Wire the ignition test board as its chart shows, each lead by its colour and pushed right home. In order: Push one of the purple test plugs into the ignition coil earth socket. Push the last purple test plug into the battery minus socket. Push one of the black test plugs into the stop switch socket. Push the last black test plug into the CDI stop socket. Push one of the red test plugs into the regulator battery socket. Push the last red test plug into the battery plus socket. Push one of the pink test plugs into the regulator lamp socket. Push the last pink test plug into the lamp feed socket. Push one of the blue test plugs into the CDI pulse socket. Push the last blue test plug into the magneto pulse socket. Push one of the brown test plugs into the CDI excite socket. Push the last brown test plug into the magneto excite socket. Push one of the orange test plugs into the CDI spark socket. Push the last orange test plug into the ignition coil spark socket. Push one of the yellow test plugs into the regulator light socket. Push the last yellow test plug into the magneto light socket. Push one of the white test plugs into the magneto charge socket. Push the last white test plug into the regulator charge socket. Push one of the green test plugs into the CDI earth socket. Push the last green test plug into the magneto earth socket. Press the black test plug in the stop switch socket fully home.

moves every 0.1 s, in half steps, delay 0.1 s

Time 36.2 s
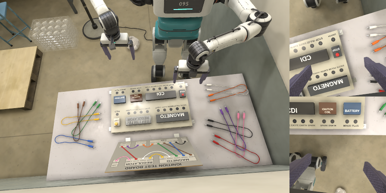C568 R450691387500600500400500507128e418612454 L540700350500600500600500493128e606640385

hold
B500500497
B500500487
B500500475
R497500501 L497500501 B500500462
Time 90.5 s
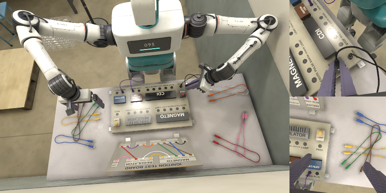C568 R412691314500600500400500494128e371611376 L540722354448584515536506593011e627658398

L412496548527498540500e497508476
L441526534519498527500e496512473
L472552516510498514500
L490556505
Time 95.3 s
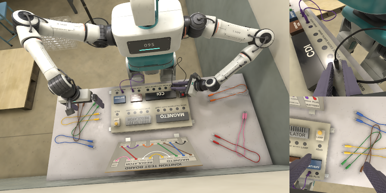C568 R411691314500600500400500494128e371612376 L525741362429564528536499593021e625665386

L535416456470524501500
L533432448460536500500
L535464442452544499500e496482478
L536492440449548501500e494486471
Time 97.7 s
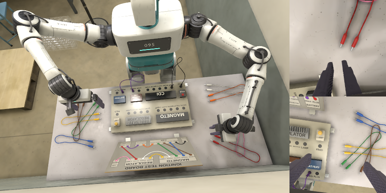C568 R412691314500600500400500494128e371612376 L574734287489599505496505400022e607658353

L533526450489556488500e472502470
Re498502499 L525532460493542489500e474506477
L514538477496524492500
L504542493
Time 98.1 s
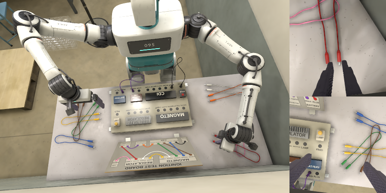C568 R412691314500600500400500494128e371612376 L581739275499600501456501410022e600659346

L503526499498502499500
hold
hold
hold
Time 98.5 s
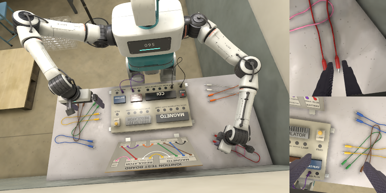C568 R412691314500600500400500494128e371612376 L582745274500600500452500412022e599662346

L500514500500498500503
L500528500
L499534502
L500530500500500500479
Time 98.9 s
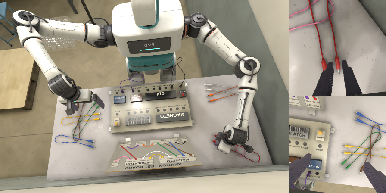C568 R412691314500600500400500494128e371612376 L582748274500600500453500412022e598664345

L500520500
hold
hold
hold
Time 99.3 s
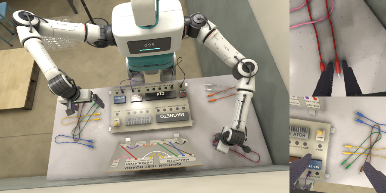C568 R412691314500600500400500494128e371612376 L582752274500600500453500412023e598666345

hold
L500496500
L500482500
L499468504
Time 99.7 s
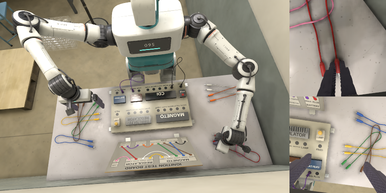C568 R412691314500600500400500494128e371612376 L582752274500600500453500412010e598666345

L492460527
L483462555e545470537
L472476581e553476550
L466492600e555484559
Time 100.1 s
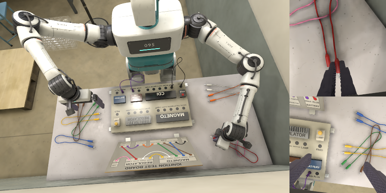C568 R412691314500600500400500494128e371612376 L580744280501600499452500412010e604661350

L464498606
L466504600
L475522572
L487542542
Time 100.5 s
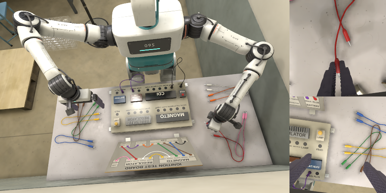C568 R412691314500600500400500494128e371612376 L573743302501600499452499412010e614659362

L495544517
L498534506499500502511
L500518500
L500504500500500500500
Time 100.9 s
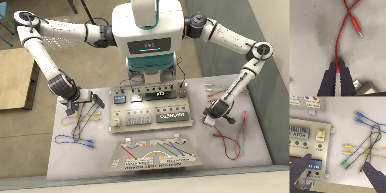C568 R412691314500600500400500494128e371612376 L571751307500600500453500412010e615662364

L500500500
L500498500
L497482501505500506500
L497468501508500515500
